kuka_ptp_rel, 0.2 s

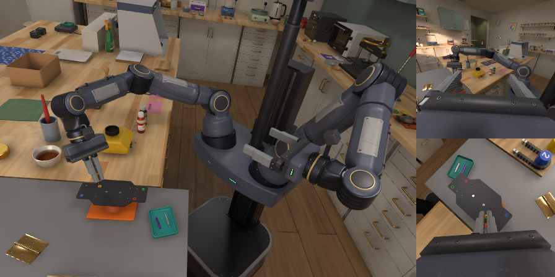R joints 20 65 62 49 -43 86 -72, 631 -125 102, -3 50 -87, 100 6 0, 5. L joints 61 4 34 101 58 104 64, 358 215 341, 7 -100 -7, -100 -6 -3, 110. Torso joints 497. Camera 848 453 702, -62 -52 -59, -71 69 14

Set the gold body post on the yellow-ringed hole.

R: PTP_REL {A1 0.67, A2 0.17, A3 0.10, A4 0.88, A5 0.11, A6 -0.92, A7 -0.16}
R: GRIP(0.0)
